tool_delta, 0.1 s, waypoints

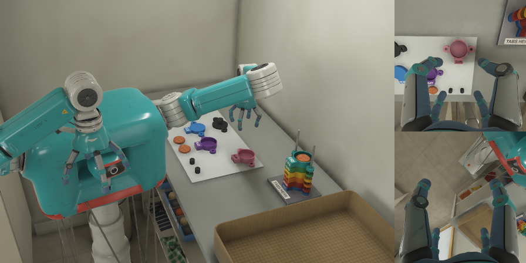R -237 612 784, 0 100 0, 88 0 47, 126, tips 0 -73 123, 72 0 123, 0 72 123, -72 0 123. L 193 866 1433, 0 100 0, 91 0 -41, 85, tips 0 50 123, 49 0 123, 0 -49 123, -49 0 123. Base. Camera 1925, 0 54 84, 100 0 0

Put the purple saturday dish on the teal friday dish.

R499500500500500500500 L524417555501500502499t500500500i500500500m500500500r500500500 B500500499
